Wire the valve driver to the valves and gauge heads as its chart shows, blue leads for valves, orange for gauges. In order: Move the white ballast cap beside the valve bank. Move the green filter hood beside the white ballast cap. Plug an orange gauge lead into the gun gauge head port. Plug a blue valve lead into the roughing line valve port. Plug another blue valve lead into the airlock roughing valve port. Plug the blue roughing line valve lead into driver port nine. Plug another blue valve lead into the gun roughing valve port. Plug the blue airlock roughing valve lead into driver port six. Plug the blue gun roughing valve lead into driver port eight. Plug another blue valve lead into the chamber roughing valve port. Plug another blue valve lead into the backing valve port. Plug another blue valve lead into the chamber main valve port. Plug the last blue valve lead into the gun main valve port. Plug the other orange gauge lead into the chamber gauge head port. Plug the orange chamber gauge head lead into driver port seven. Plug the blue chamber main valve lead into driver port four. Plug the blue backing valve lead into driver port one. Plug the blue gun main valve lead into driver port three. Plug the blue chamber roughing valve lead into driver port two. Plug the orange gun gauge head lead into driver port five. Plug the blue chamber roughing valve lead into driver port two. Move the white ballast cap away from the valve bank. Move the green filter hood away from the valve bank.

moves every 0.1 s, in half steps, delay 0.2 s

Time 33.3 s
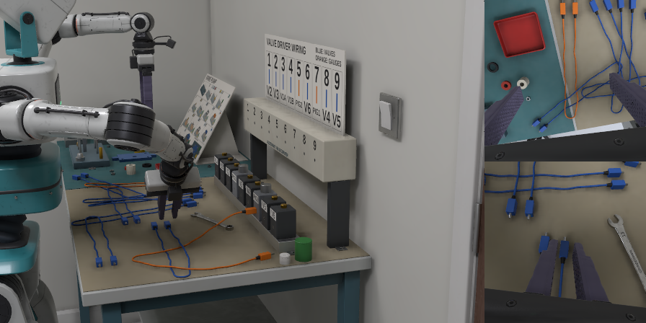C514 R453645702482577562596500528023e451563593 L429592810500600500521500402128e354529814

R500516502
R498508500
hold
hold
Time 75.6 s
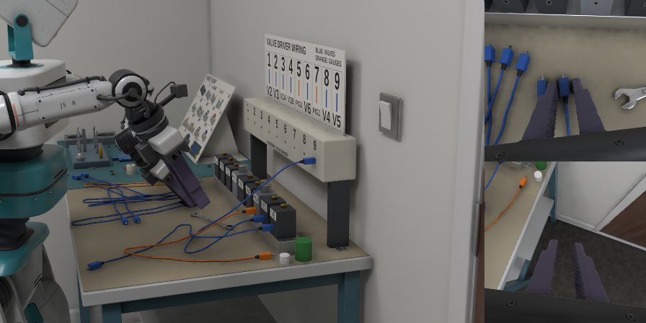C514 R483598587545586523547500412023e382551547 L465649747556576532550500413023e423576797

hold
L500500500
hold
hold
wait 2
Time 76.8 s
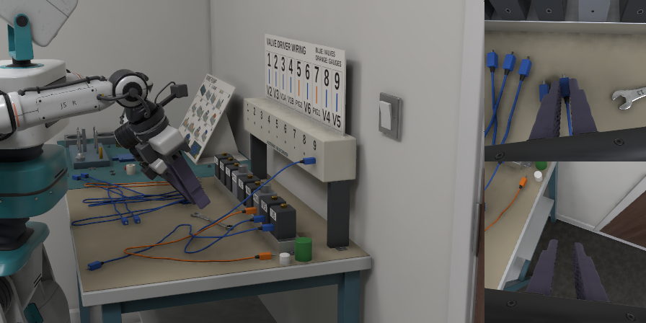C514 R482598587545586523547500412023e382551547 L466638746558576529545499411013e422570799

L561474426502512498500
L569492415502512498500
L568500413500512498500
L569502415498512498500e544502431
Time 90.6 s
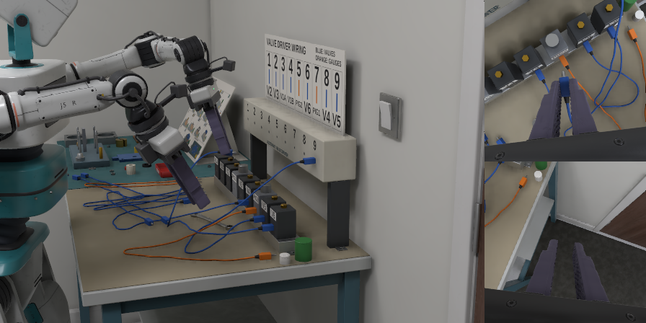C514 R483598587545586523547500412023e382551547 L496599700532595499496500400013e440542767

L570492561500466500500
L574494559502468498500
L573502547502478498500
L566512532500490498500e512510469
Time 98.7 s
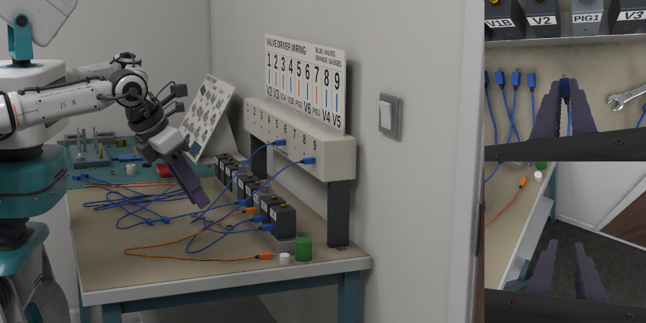C514 R483598587545586523547500412023e382551547 L473626743548585519537500407013e419554801

L560434436501508492500
L560436438501508492500
L560438438501506492500
L562440434501506492500e538468433
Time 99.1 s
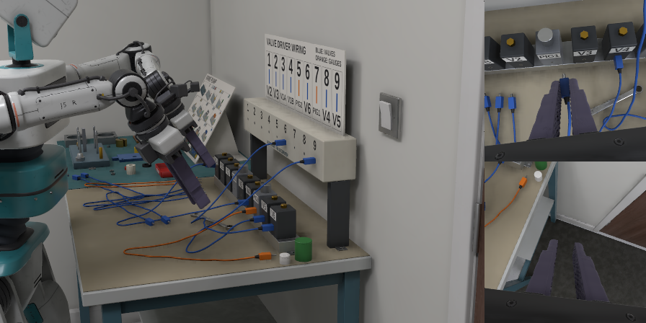C514 R483598587545586523547500412023e382551547 L484613731552584518532500405013e429548789

L563450428503506492500e537470427
L565462424501504492500e537482423
L565476420501502492500e535490418
L565484418501502492500
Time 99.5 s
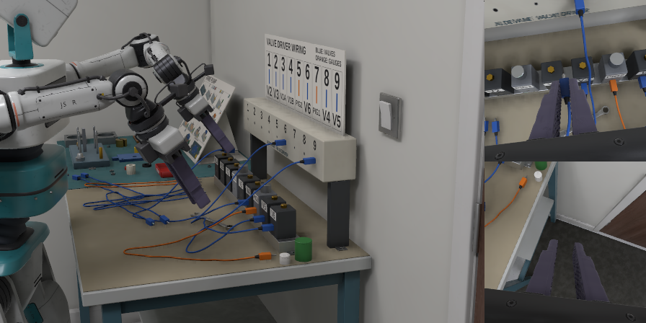C514 R483598587545586523547500412023e382551547 L499600713557580517528500404013e438542773

L567488417501502492500
L567490419501502492500
L571492423501500492500
L576496431501500492500
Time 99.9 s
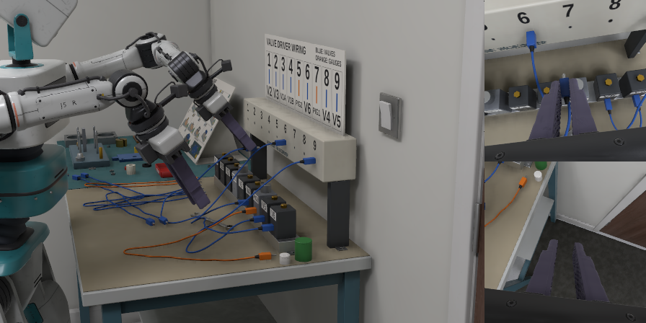C514 R483598587545586523547500411023e382551547 L512597697560578518528501404013e444542752

L577504459e505518424
L571512487500502494500e503518452
L552512505
L533508508
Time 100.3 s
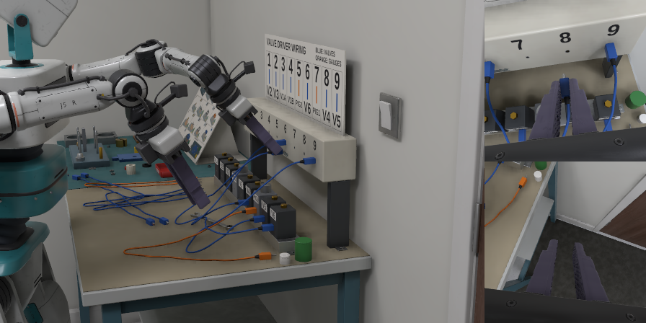C514 R483598587545586523547500412023e382551547 L530597684563575519528501404013e445546734

L514504507
R500500500 L504502504
hold
hold
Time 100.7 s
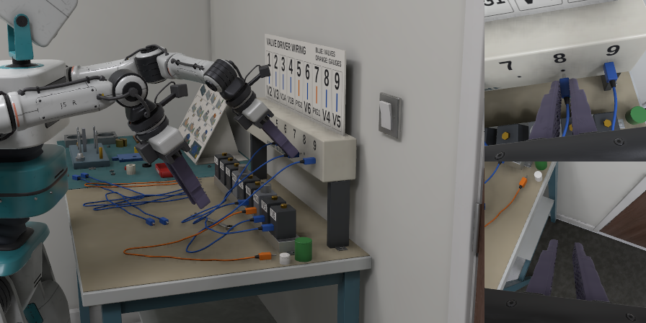C514 R483598587545586523547500412023e382551547 L534598685564574518527500404013e445548733

L500502500500500502500
L502502502498500506500
L506502502498500506500
L510502503
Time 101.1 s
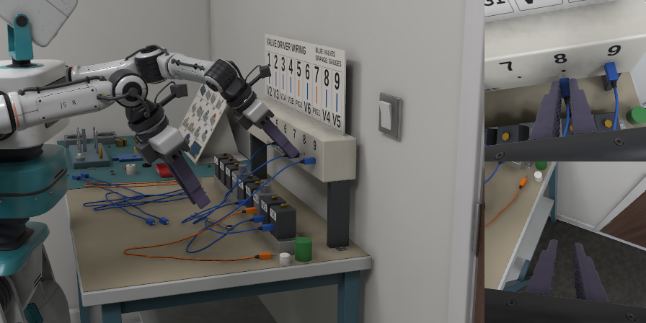C514 R483598587545586523547500412023e382551547 L534599685563576518527500404013e445548732

L510502503
L510500503
L512502505
L516502505
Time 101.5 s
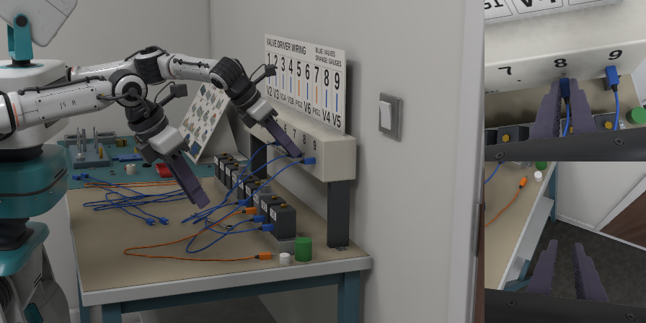C514 R482598587545586523547500412023e382551547 L536599686562577518527500404013e445549730

L518502507
L520502507
L523502509
hold
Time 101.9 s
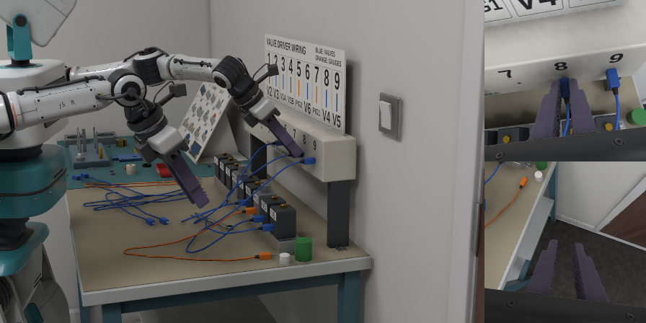C514 R482598587545586523547500412023e382551547 L537599686561577518527501404013e445550728

hold
L506502504
L498502502500500496510
L498502500
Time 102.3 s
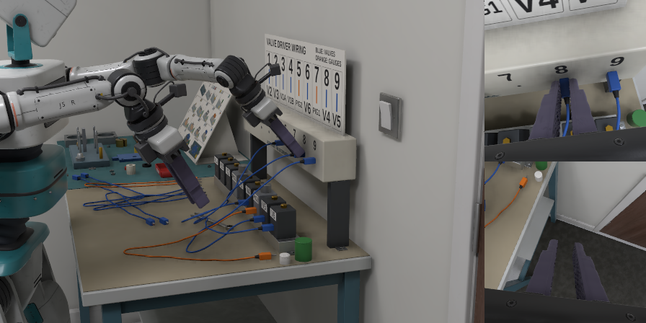C514 R483598587545586523547500412023e382551547 L538599686561577518527500404013e445550729

L498502500
hold
hold
hold
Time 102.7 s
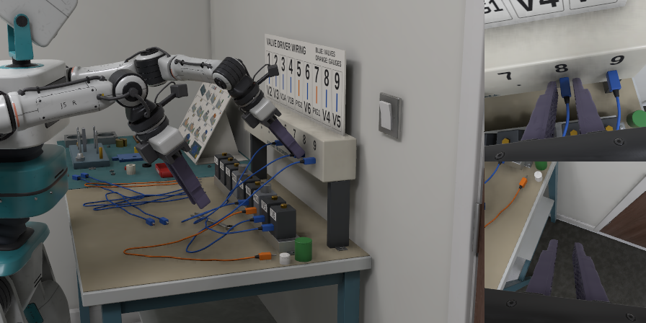C514 R483598587545586523547500412023e382551547 L537599686562576518527500404023e445550730

L496498500
L478490493
L457480489500502500500
L433480494500510502500e498468556
L418486503500518502500e495466580
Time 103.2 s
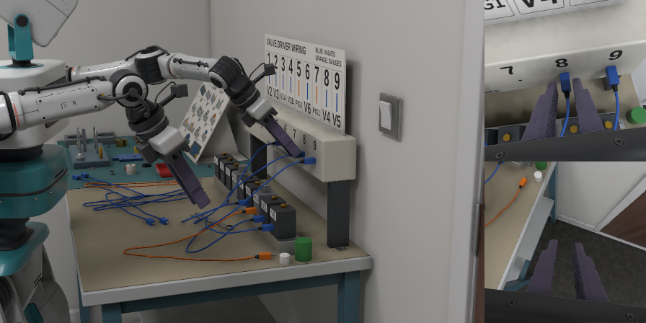C514 R483598587545586524547500412023e382551547 L530596685562576516526500403023e445547733

L417498516500526504500e492480595
L423508525498532506500e487492603
L428514529498536506500e483500599
L428516529500536506500e476504596
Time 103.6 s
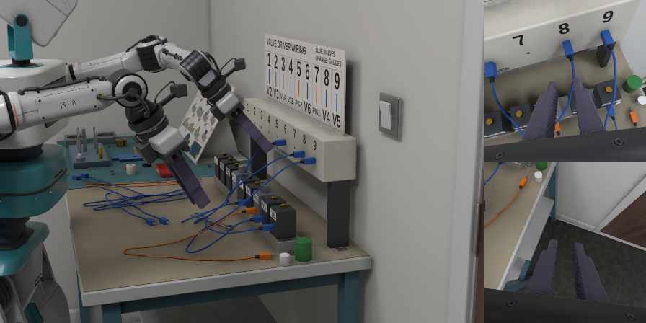C514 R483598587545586524547500412023e382551547 L515596688563577505508500400023e443542754

L428518529500536506500e472508588
L428518527500536504500e466510586
L426516527500536504500
L426516529502536506500
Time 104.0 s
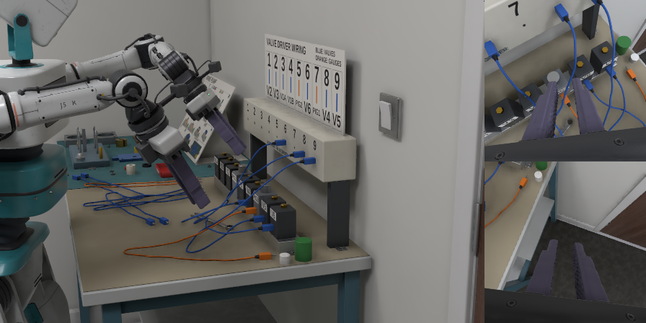C514 R483598587544586524547500412023e382551547 L499599695560579488480500402023e437544775

L426516529502536506500
L426516529502536506500
L426518531502536504500
L424516531500536504500
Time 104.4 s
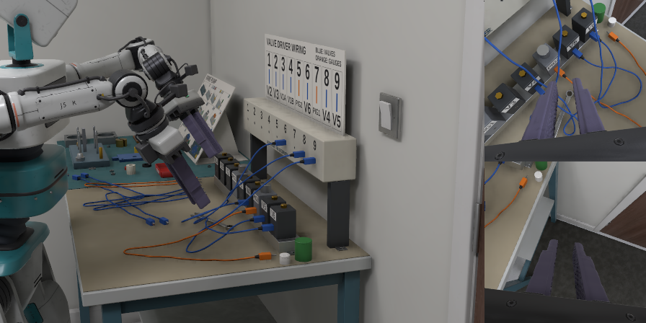C514 R483598587545586524547500412023e382551547 L480603702551581472451501413023e427548792

L424516529502536504500e436516558
L426516529502536504500e433516553
L426516531502536504500e429518549
L424518531502536504500
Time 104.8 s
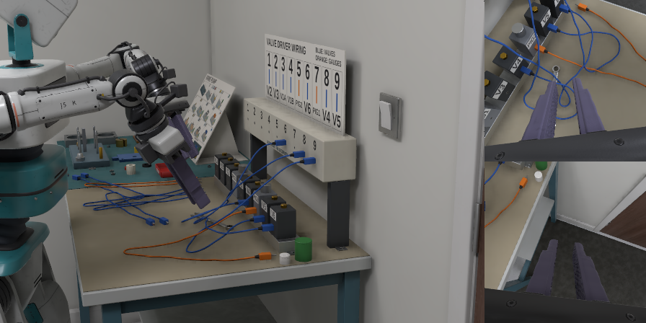C514 R483598587545586524547500412023e382551547 L463606709540582460429500430023e413552806

L432538527502532504500
L447566520502526504500
L470590508502516502500
L492602497
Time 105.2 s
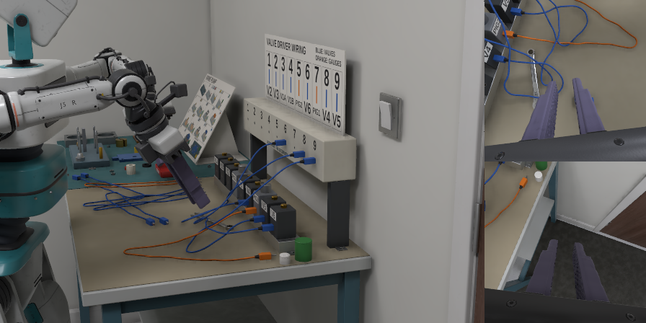C514 R483598587545586524547500412023e382551547 L450615714530583453416500446023e399559814

L502596494
L504582494
L504558496
L502534498e512504495
